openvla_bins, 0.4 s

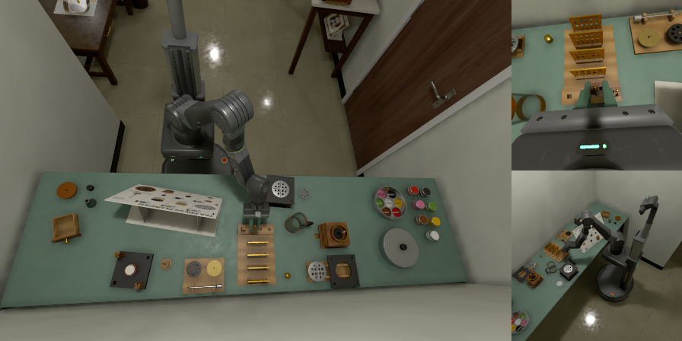R -7 255 1074, -9 86 50, -99 -2 -14, 19. Base. Camera 2003, 14 -37 -92

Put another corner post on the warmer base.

117 117 57 131 127 128 0 128 128 128
